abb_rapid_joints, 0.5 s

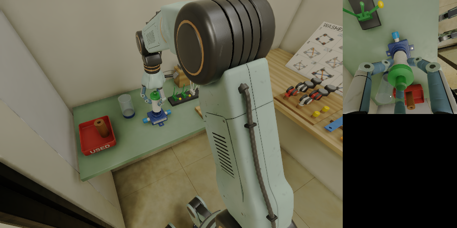R joints 15 17 89 3 64 -138, 477 -129 118, -1 0 -100, -52 85 1, 31, tips 0 -23 146, 22 13 146, -19 11 147. Torso joints 153. Camera 42 158 583, 51 -45 -73, -66 -75 0
MoveAbsJ [15.4,16.8,89.3,3.3,63.6,-137.9], vmax, fine, tool0;
g_MoveTo 31.5;
Set_thumb [0.0,-23.0,146.1];
Set_index [22.2,13.2,146.0];
Set_middle [-19.4,11.4,146.7];
Set_torso [152.6];

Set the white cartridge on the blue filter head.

MoveAbsJ [15.3,18.0,91.0,3.3,60.5,-137.9], vmax, fine, tool0;
g_MoveTo 16.3;
Set_thumb [0.0,-12.8,142.0];
Set_index [9.2,5.9,140.8];
Set_middle [-5.9,2.3,140.4];
